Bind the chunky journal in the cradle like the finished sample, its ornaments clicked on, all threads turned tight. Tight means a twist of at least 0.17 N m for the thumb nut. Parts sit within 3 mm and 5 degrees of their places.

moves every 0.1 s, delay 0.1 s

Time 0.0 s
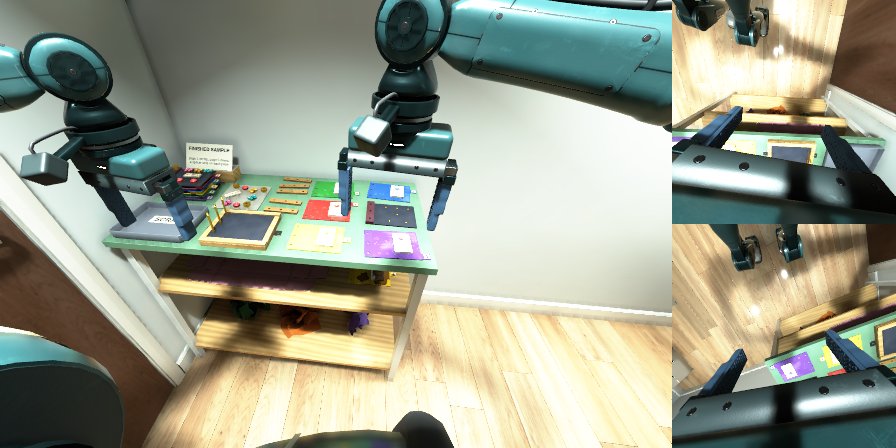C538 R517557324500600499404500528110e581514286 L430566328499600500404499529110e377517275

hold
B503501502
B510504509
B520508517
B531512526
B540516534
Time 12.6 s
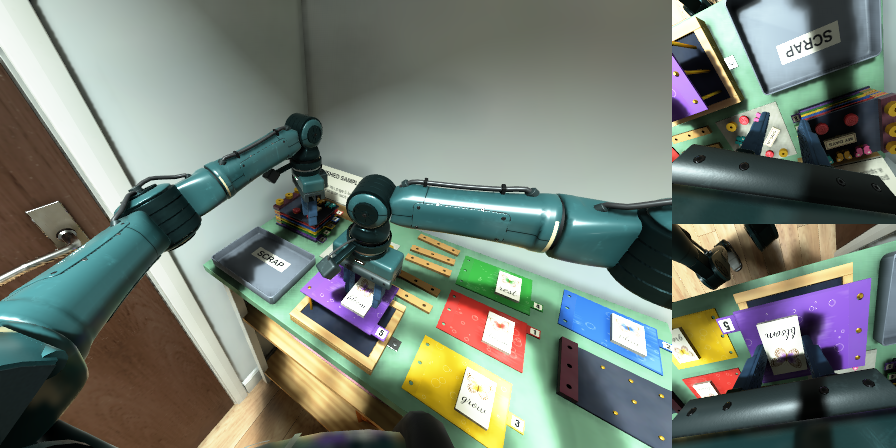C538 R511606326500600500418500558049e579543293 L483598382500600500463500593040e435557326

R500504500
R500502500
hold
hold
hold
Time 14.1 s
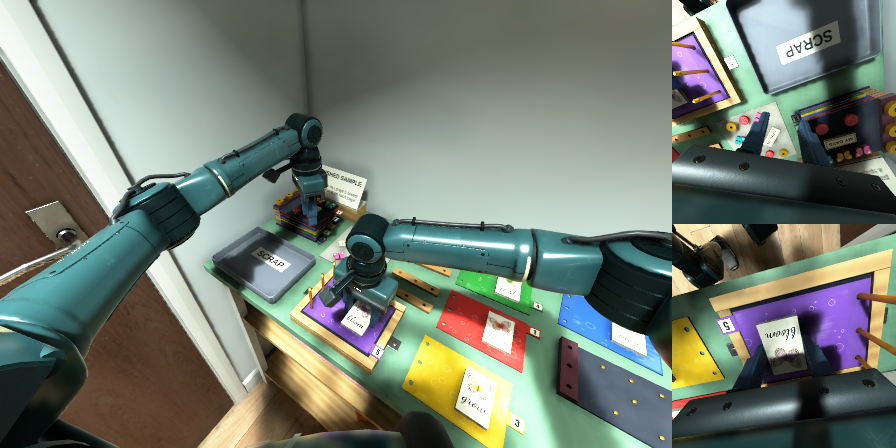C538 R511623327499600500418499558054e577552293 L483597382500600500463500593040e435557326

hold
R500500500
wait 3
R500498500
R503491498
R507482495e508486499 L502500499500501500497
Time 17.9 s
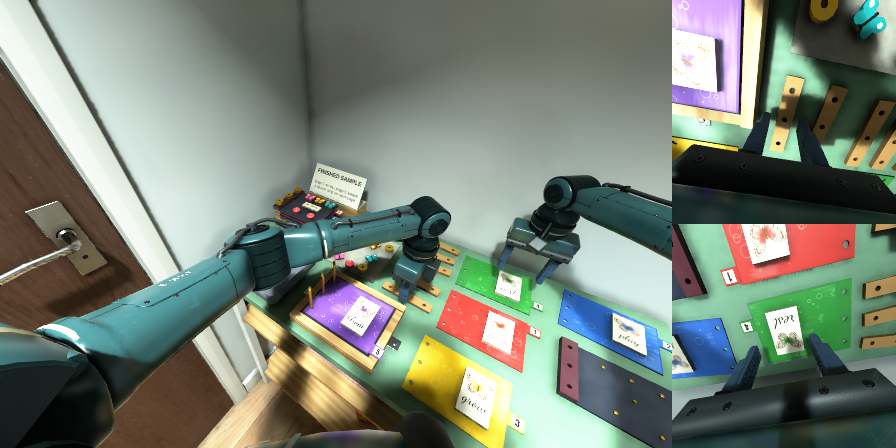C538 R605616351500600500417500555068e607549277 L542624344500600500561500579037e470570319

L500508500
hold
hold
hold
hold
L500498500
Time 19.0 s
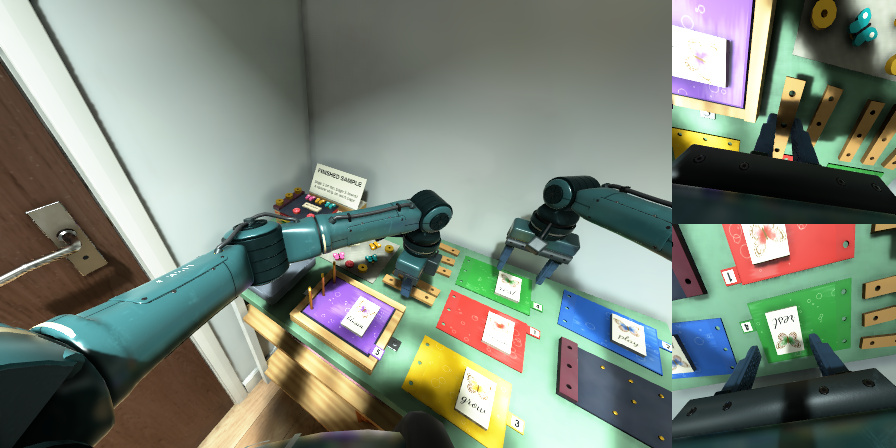C538 R605616351500600500417500555068e607549277 L541618344500600501556499583021e470569320

L487468499499467501500
L482470498500463501500
L477475498500464501500e477491508
L472480498500463501500e470489509
L469485497500463501500e467486509
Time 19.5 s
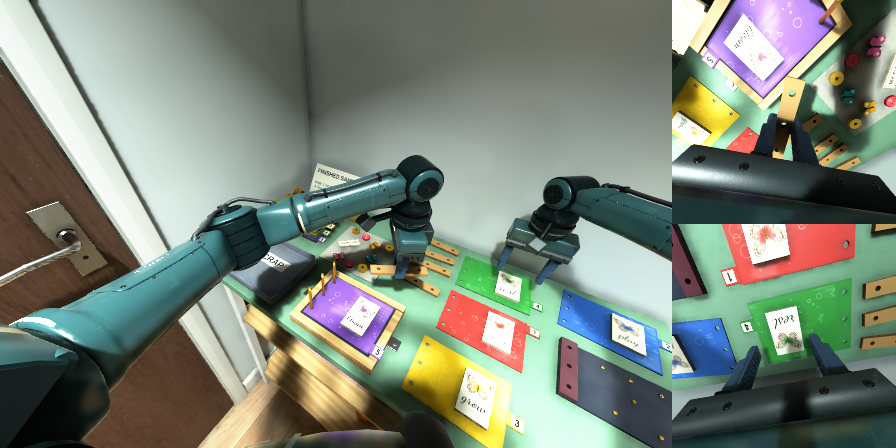C538 R605616351500600500417500555068e607549277 L530602343500600501491499600021e458563325

L467490496500463500500e464487507
L466493497499463500500e462489504
L466497496499463500500e465496501
L466499497500464501500
L472500497500470501500e474500498
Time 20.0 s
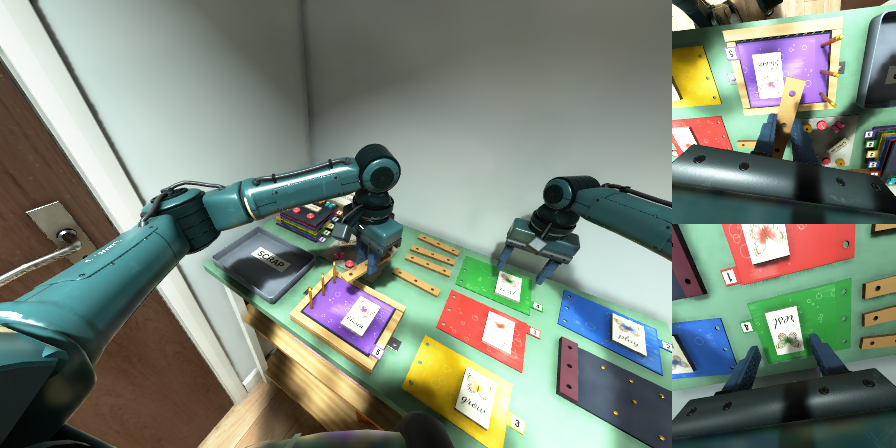C538 R605616351500600500417500555068e607549277 L512599341500600501431500572021e439559326

L479500498499478501500e479492499
L489500499499488500500e488491500
L497500500500496500500
hold
hold
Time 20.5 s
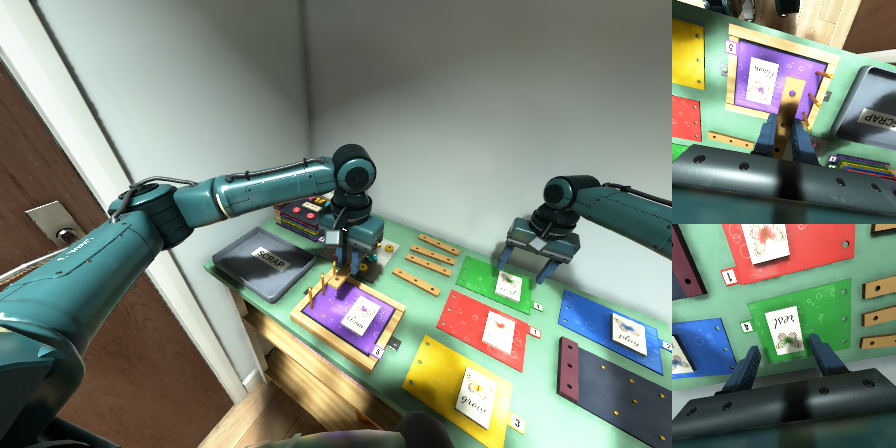C538 R605616351500600500417500555068e607549277 L506599340500600500417500556021e433557326

R499508500 L491501501
R498517501 L481502502500501500500
R497521501 L474504502
R497519501 L473505502500501500500
R499517500 L477506502
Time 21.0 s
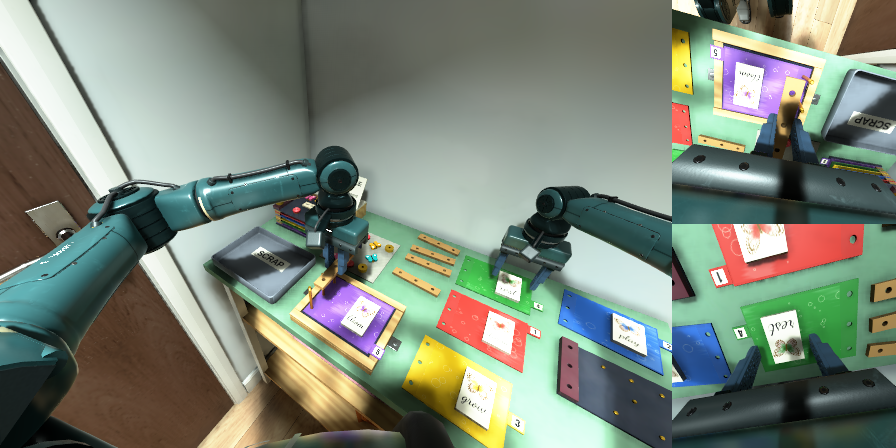C538 R604623351500600500417500556068e606552278 L498600341500600500418500557021e427557325

R500514500500500500469 L484507501
R500509500 L493508500
R500503500 L498507500
L500507500
L500507501
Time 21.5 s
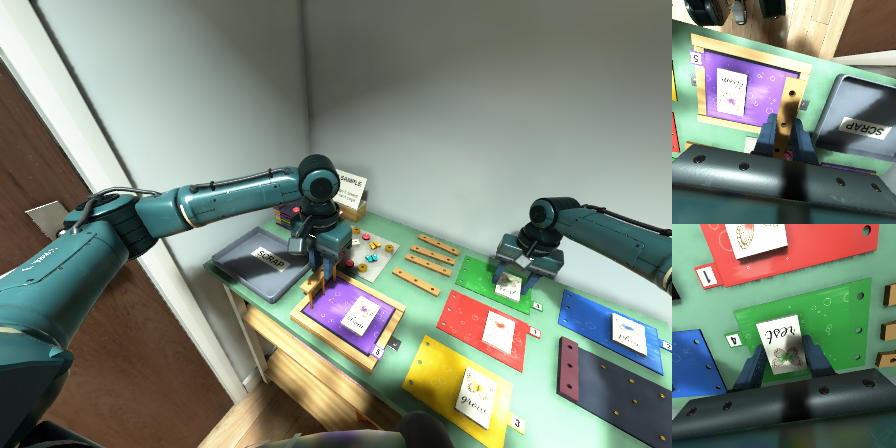C538 R603628351500600500417500556049e604555278 L492604341500600500418500558021e420559322

L500507500
L500507500
hold
hold
L500500500
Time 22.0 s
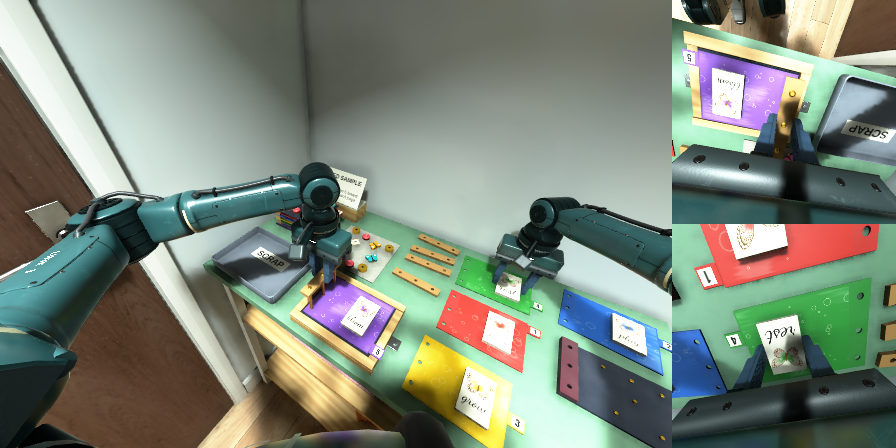C538 R603628351500600500417500556049e604555278 L492607341500600500418500558021e420560322

hold
L500501500
L500508500
R500499500 L500517500
R500491500 L500524500
R499482500 L500526500
R495471498 L499522500
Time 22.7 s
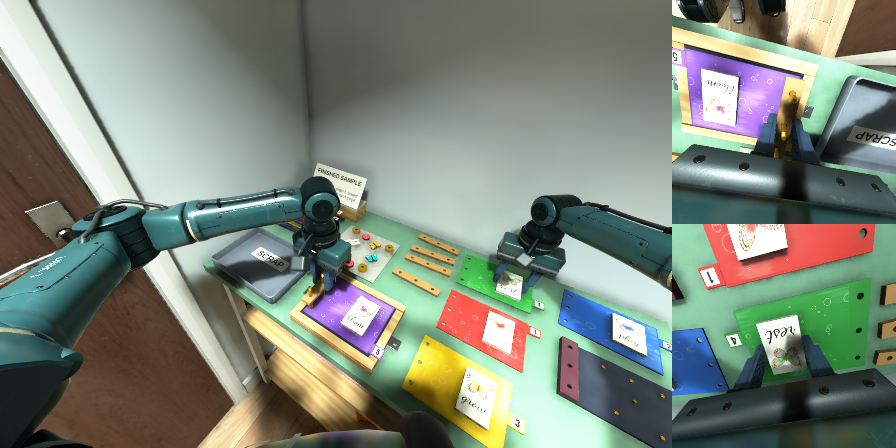C538 R604625351500600500417500556049e605554278 L492614341500600500418500558021e420563321

R489464496e509477495 L500517500
R479462493 L500512500
R468464489 L500509499500500500517
R459471486
R456478485500501500500
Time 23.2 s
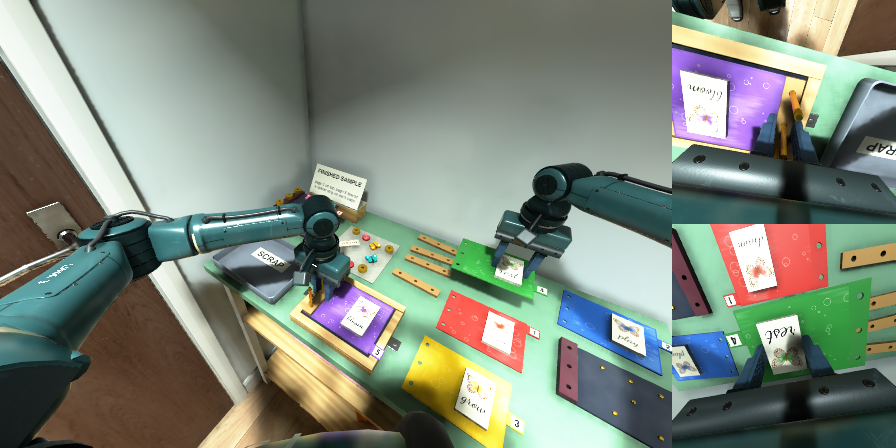C538 R593608348500600500417500555049e609545275 L493622341500600500418500558026e420567320

R453485484
R452489484e497491502 L499499501
R450493484500500501500e494492505 L500491502
R450496483 L502480502
R450498482 L505468505
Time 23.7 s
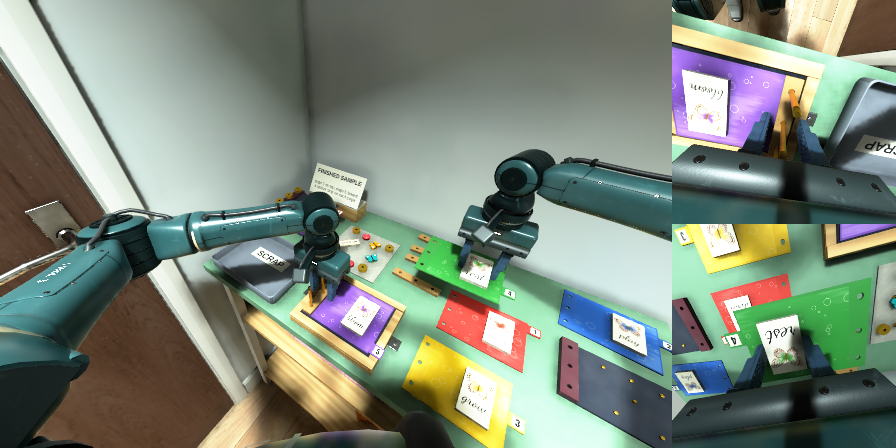C538 R565600337500600500417500556049e608539276 L493618342500600500418500558038e421565321

R450498483 L506462509500501500500e508480508
R450499483 L504461517500504500500
R450500484500501501500 L500467525500509500500
R450501483e477498516 L494479535500515500500
R450500483e475496516 L489489544500520499500
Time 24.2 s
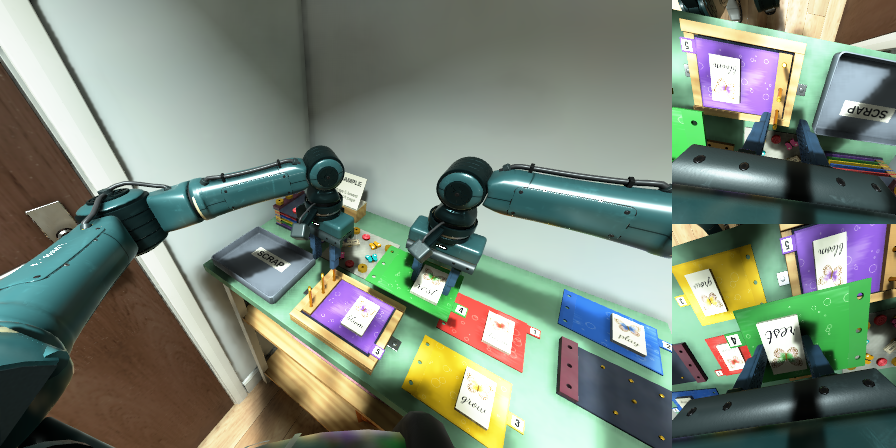C538 R541600329500600500418500557049e601538281 L494601350500600500424500565038e424558324

R455499484 L486495548500522499500
R461500487 L486496547500522500500
R471501490 L488496542500520500500
R481500494 L489497537501518500500
R491499497 L492498528501514500500
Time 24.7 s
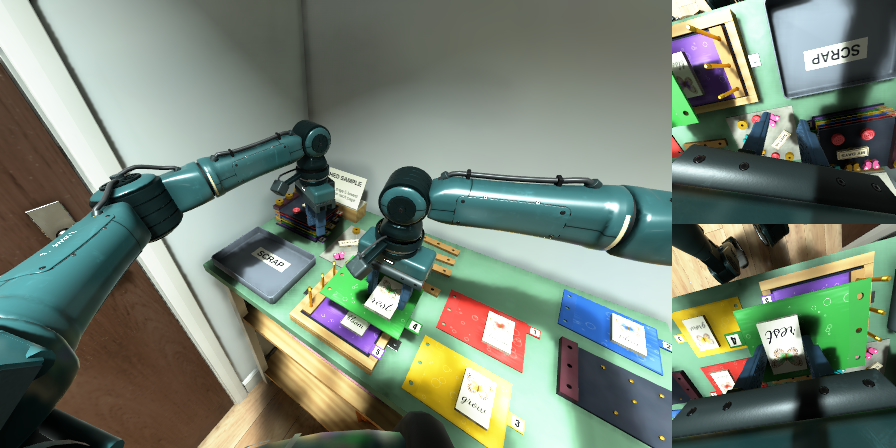C538 R520600322500600500418500557049e588538289 L487598376500600499456501590038e431552326

L494499519501509500500
R500500500 L497499510501504500500
hold
hold
hold
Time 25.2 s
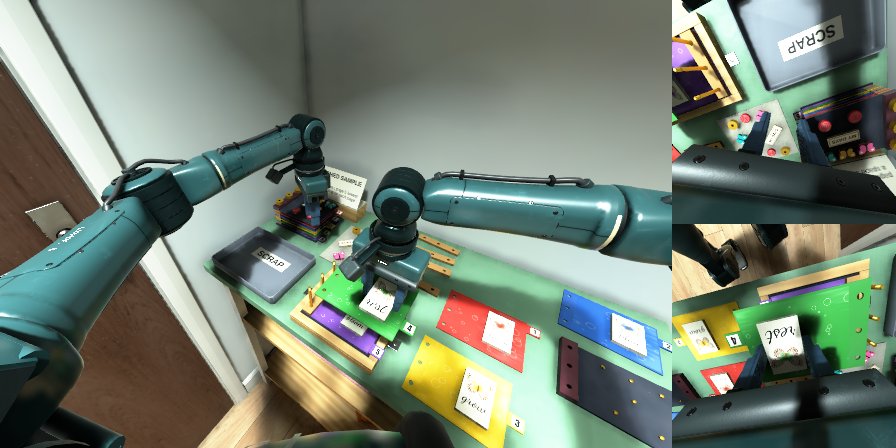C538 R519600321500600500418500557049e587538289 L485597381500600500464500593038e434551327

hold
R491501506 L500500500
R482502512
R480505513
R485507510
R492508505
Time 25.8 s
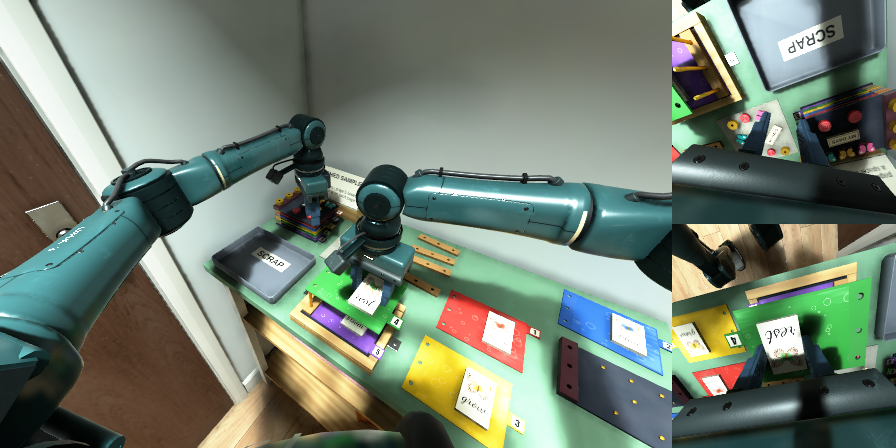C538 R513602326500600500418500557049e580540292 L485597381500600500464500593038e434551327

R498507502
R500507501
R500507500
R500507500
R500506500
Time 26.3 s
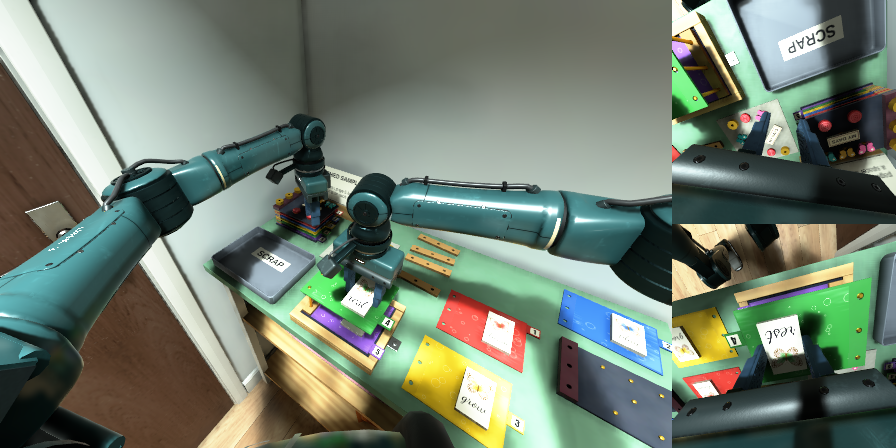C538 R512605327500600500418500557049e579541293 L485597381500600500464500593038e434551327

R500504500
hold
hold
hold
R501511500e498503501
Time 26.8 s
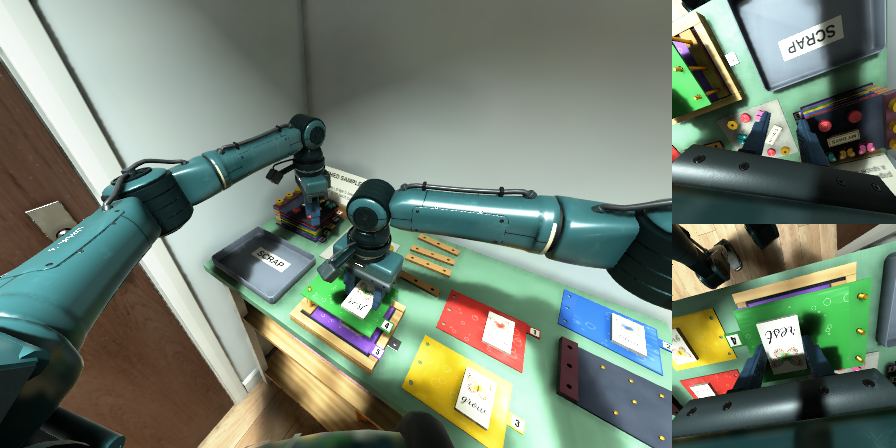C538 R511607326500600500418500557049e579542293 L485597381500600500464500593038e434551327

R501522500e497507501
R500526500
R500524500 L502500500500501500506
R500519500 L510500496500505500500
R500512500500500500519 L520501492500509500500
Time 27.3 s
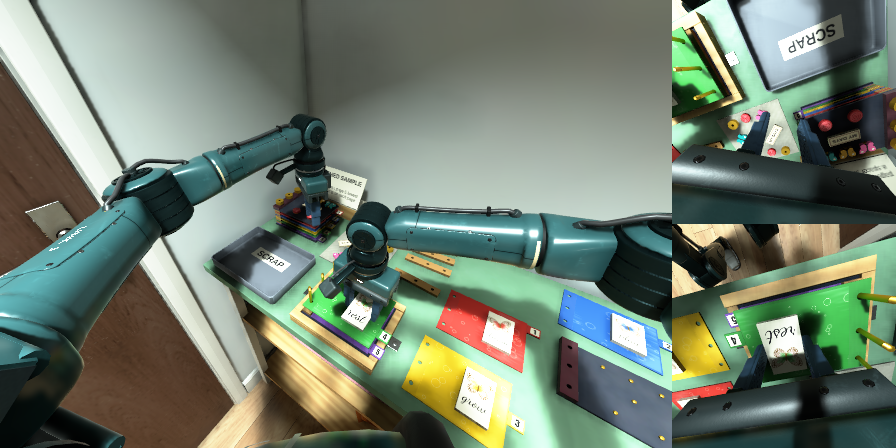C538 R512618327500600500418500557049e578547293 L486597381500600500465500594043e434551327

R500505500 L532502487500513500500
L540502483500517500500
R500500500 L546502480500520500500e528499502
R500498500 L548503480500520500500e530498500
R503491498 L549504480500521499500e535499500
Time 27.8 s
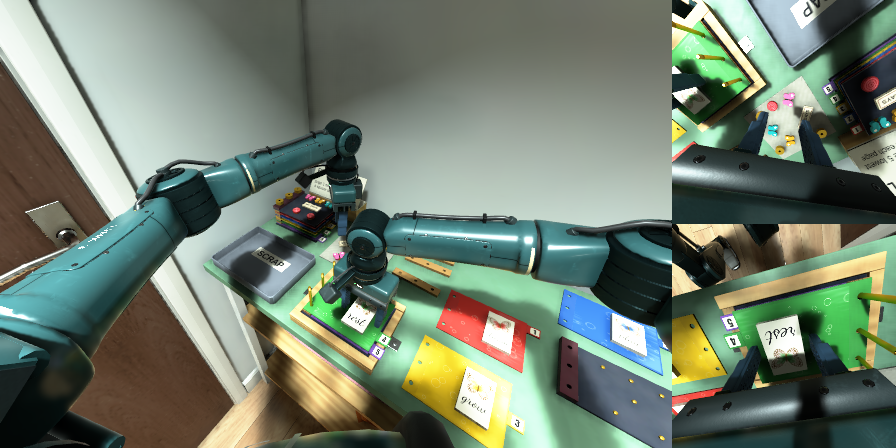C538 R512620327500600500418500557068e577549293 L505598373500600500493500600044e444552328

R508482494 L548506480500521499500e534502497
R519478486 L548510479500521500500e538503495
R530479478 L547514480500521500500e538504492
R538485473 L546518480500522499500
R542492470 L544522481500522499500
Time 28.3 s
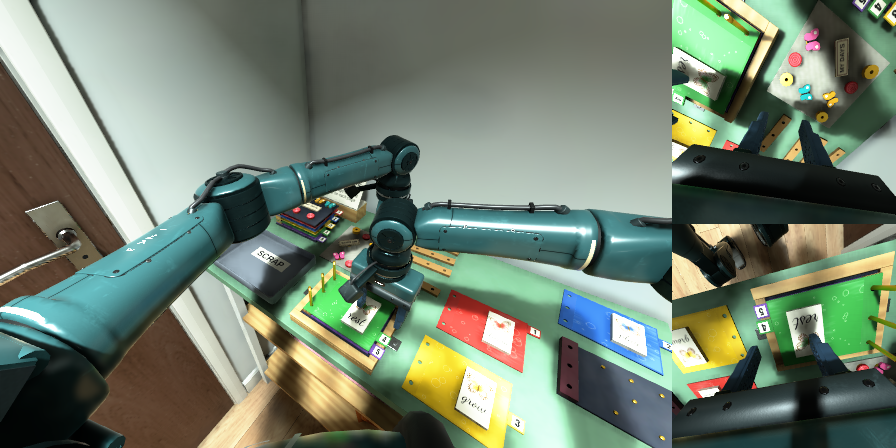C538 R521611320500600500418499557068e587543290 L531603362500600500532500595044e463552326

R543499468 L539524484500520500500
R543503467e542496469 L532524486500518500500
R542507467e538498467 L523519490500513500500
R541509469e535501465 L515513494501509499500
R538511471e531503465 L507507497
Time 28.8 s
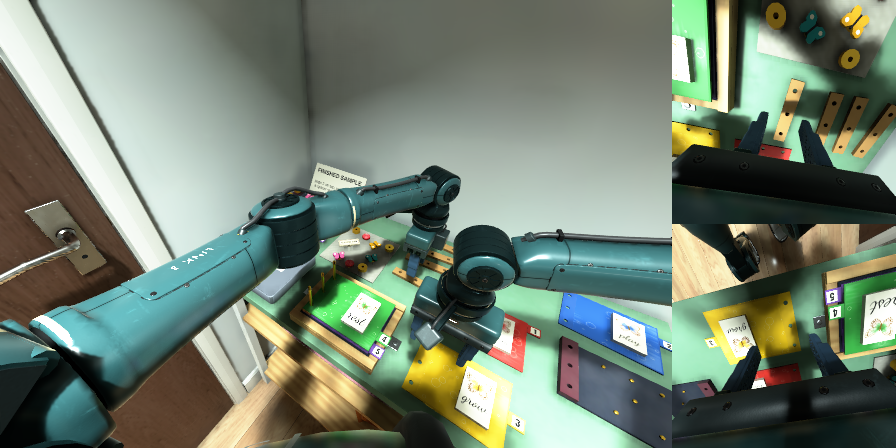C538 R544611303500600501418499557068e610540274 L548614355500600500560500580044e482556318

R533511474 L502502499
R525511480 L500500500500500500500
R517509487
R508505494
hold
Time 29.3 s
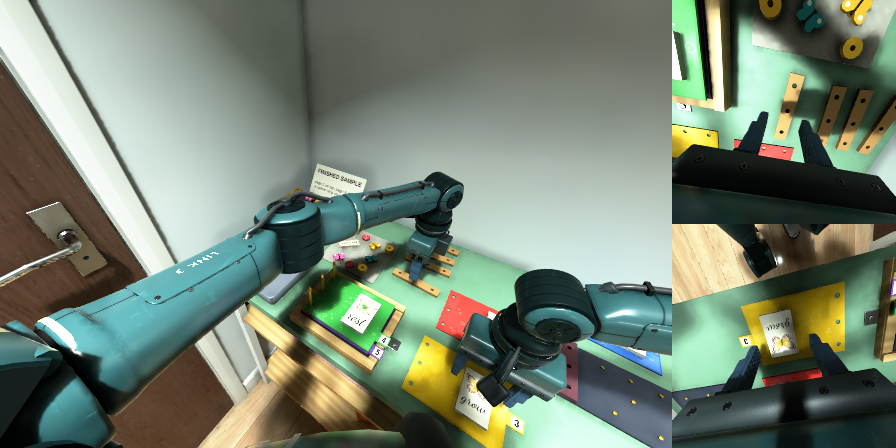C538 R558617292500600500418499557068e622543259 L549616354500600500562500578044e484557317

hold
L498507499500500500514
L497514498500501500500
L497519497
L499519498500501500500
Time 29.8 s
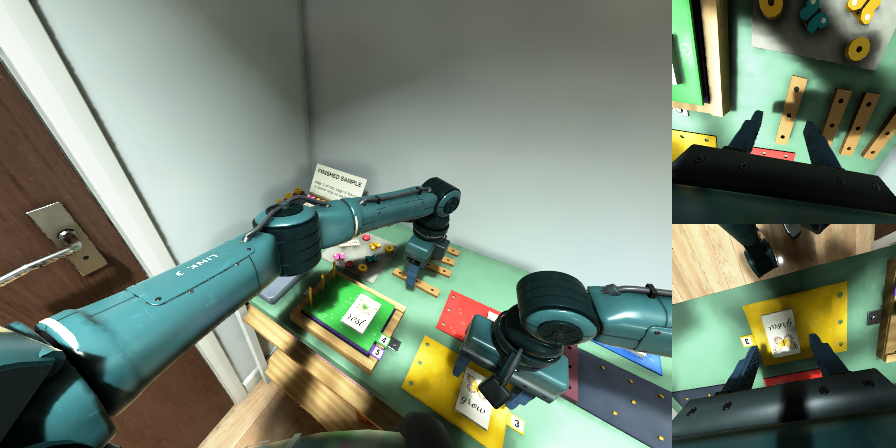C538 R558617292500600500418500557068e623544258 L548621354500600500563500578058e483560317

L499518498
L500516499500500500460
L500510500500500500460
L500503500500500500460
L500500500500500500464
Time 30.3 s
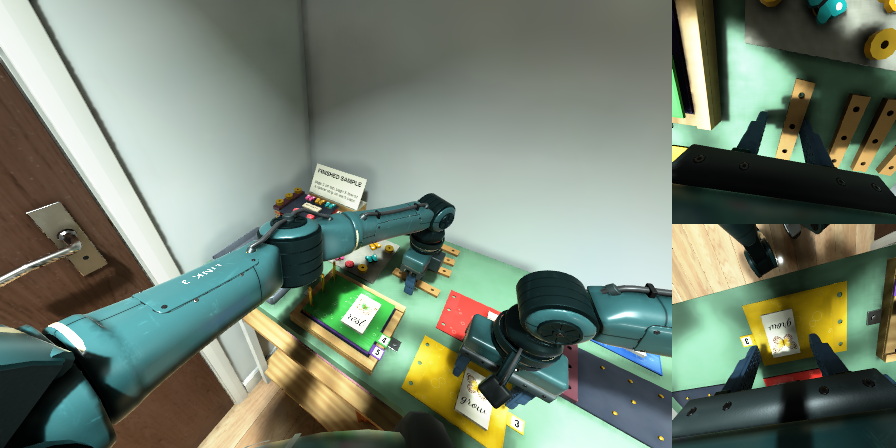C538 R558617292500600500418500557068e623544258 L548628353500600500563500578041e484563316

hold
hold
hold
hold
L500498500
L499490500
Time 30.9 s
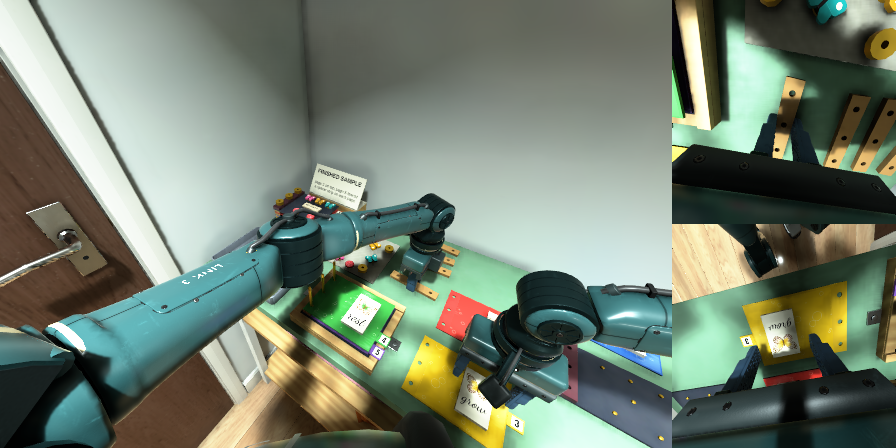C538 R558617292500600500418500557068e623544258 L548628353500600500563500578021e484563316

L498481500500499500500
L496472499500492500500
L492466498500484500500
L485465496500475500500e474487515
L478468494499467500500e468487516
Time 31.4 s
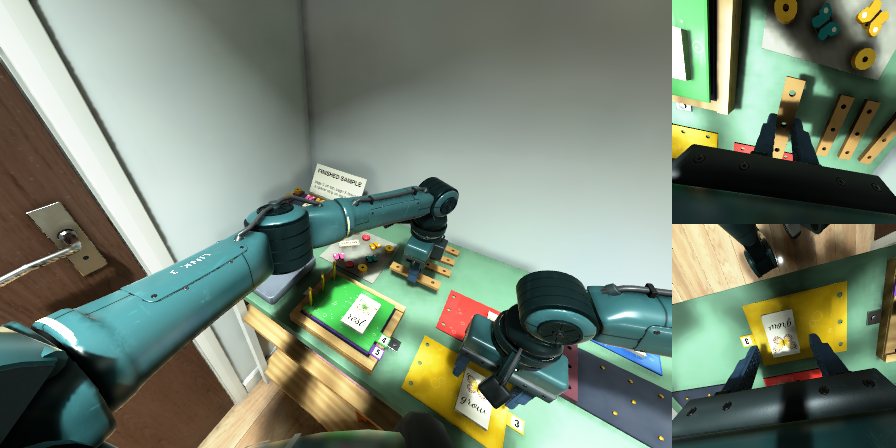C538 R558617292500600500418500557068e623544258 L546617353500600501554499584021e479559319

L472474491499463501500
L469479490499463501500
L466483490500463501500
L463487489499462501500
L462491488499462501500
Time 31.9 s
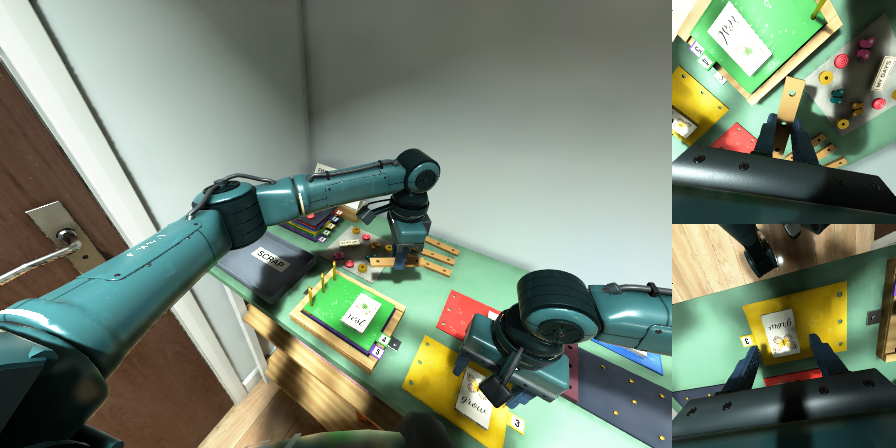C538 R558617292500600500418500557068e623543258 L529602348500600501485499599021e455556327

L462494488499463501500
L462497489500463501500e461505499
L464498489500464501500e464502498
L471499491499471500500
L479500493499480500500
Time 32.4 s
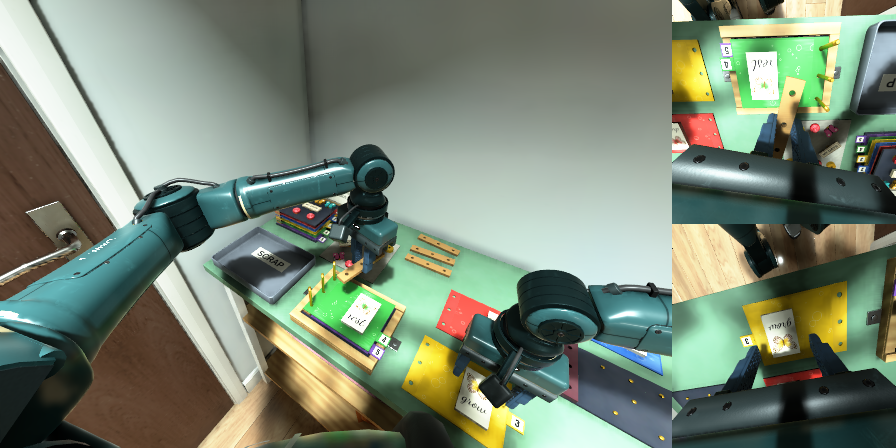C538 R558617292500600500418500557068e623544258 L510599341500600501427499569021e436558326

L489500497499489500500
L496500499
L500500500
hold
R500501500 L499500500
R501508500 L492501501
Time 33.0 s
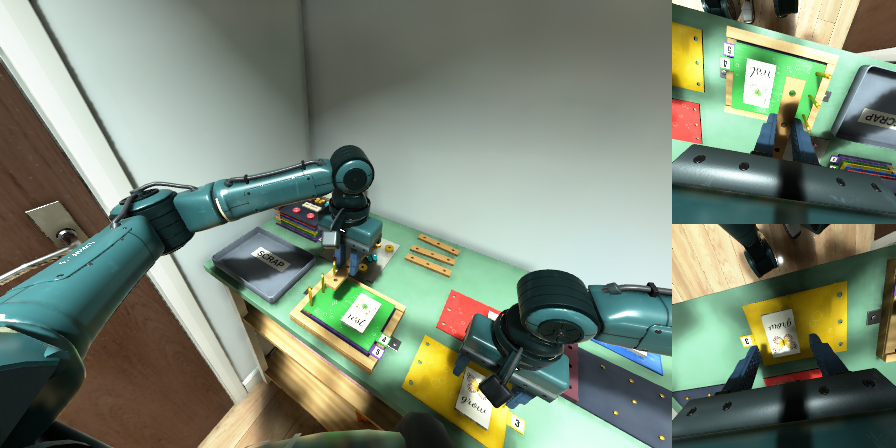C538 R558617292500600500418500557068e623543258 L505599340500600500419501558021e433559326

R502516499 L483502502
R502519499 L476503503
R502518499500501499500 L473503503
R501516499 L478505502500500501500
R500513499500500500469 L485507501
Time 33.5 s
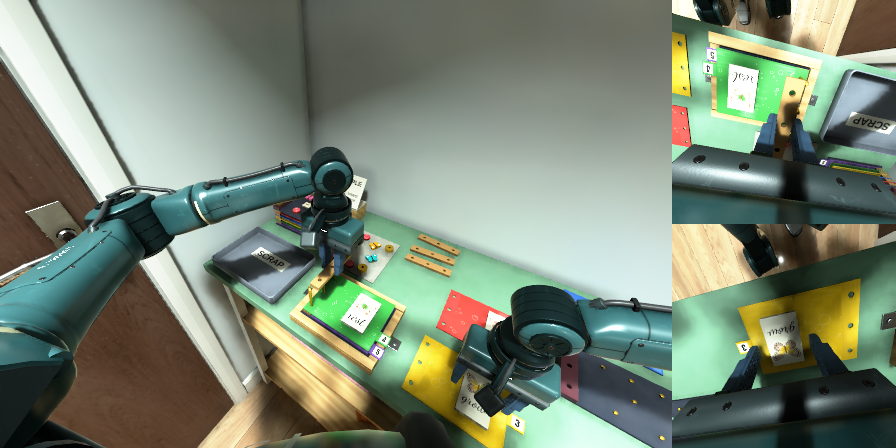C538 R559624292500600500418500558068e623547258 L496600341501600500419501558021e424559323

R500508500 L493508500
L498507500
L500507500
L500507500
L500507500
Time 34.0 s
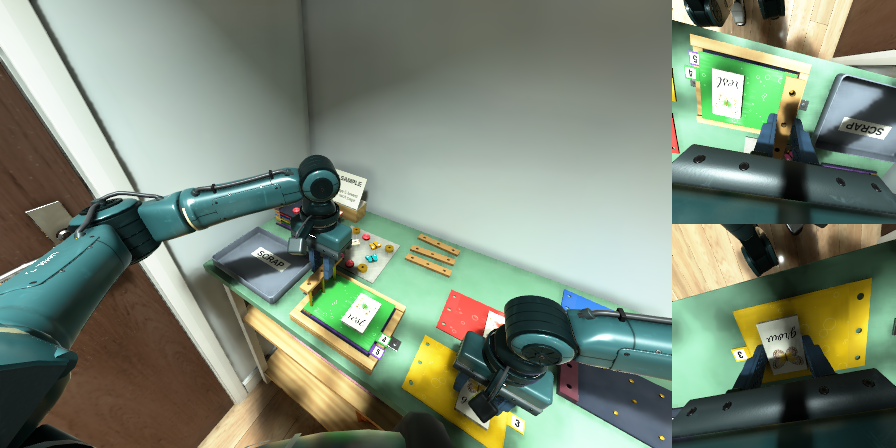C538 R559628292500600500418500558049e622549259 L492604341500600500419500558021e421561322

L500507500
hold
hold
hold
L500510500
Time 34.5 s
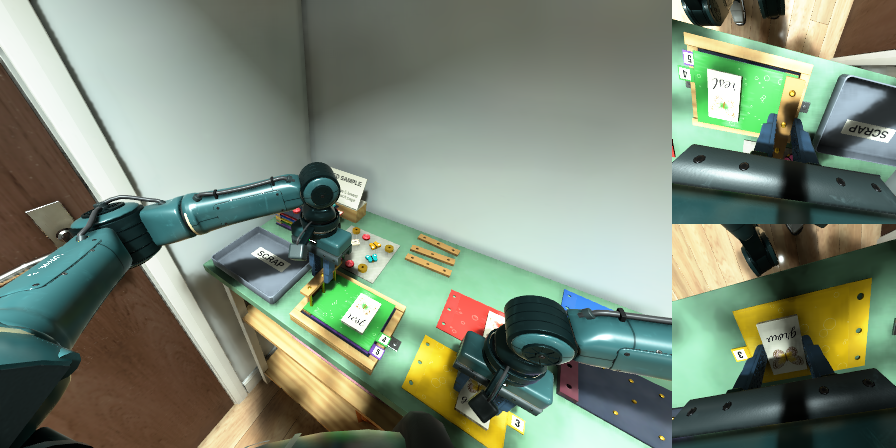C538 R559628292500600500418500558049e622549259 L492607341500600500419500558021e421562322

L499521500
L499525500
R500499500 L500523500501500500500
R500492500e501492500 L500517500
R500482500 L500511500500500500517
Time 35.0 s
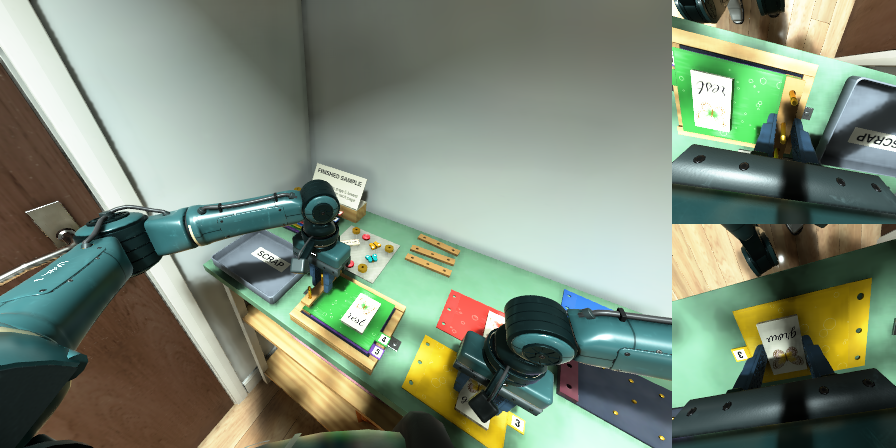C538 R559627292500600500418500558049e622548259 L492617341500600500419500558021e420567320

R498472501 L500505500
R495465503
R490459508
R483458513 L500498500
R474465519e481481526 L501489501e500492502
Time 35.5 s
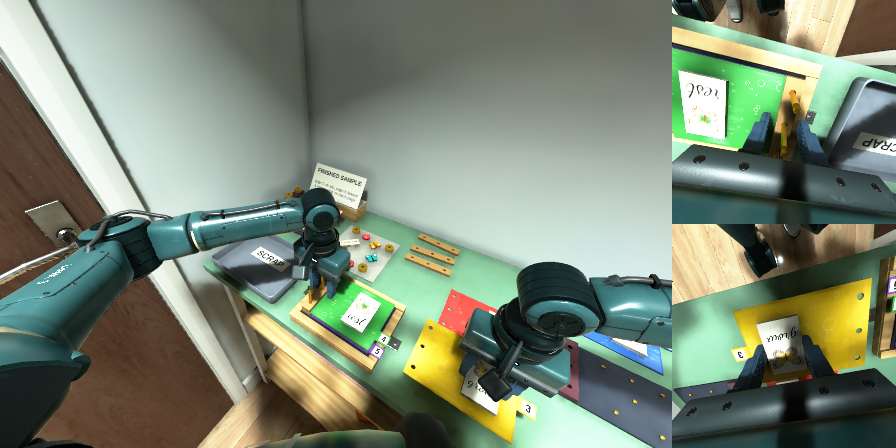C538 R556609294500600500418500558049e621539261 L492619341500600500419500558038e420567320

R467474525e472484534 L502478503
R462485529e468490536 L505466508
R460494531e466498535 L506460513
R460498531e463501533 L497466525500502499500
R460500530e461501530 L484479537500504499500
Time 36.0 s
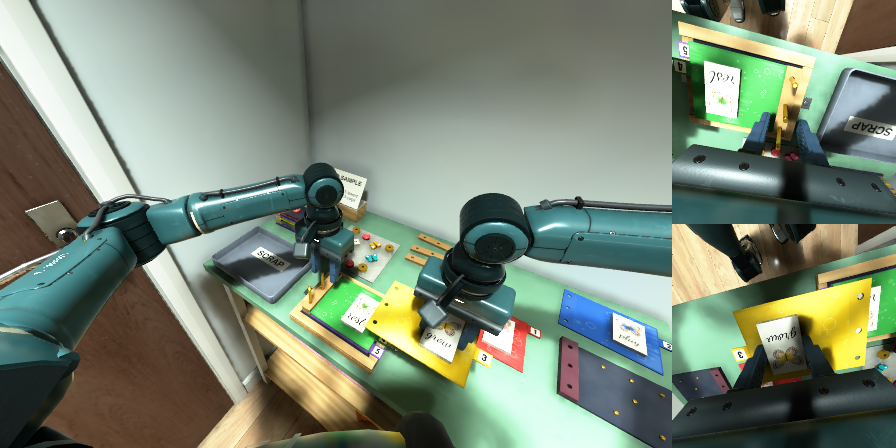C538 R537600308501600500418501558049e603535280 L494604345500600500419500558038e423559323

R463501528e465503524 L474490544500505500500
R468500525e468502519 L472494546500506500500
R477500519501499501500e476502513 L471496545500507500500
R484500513e484502508 L472496545501506500500
R492500506e491499504 L474497542501506500500
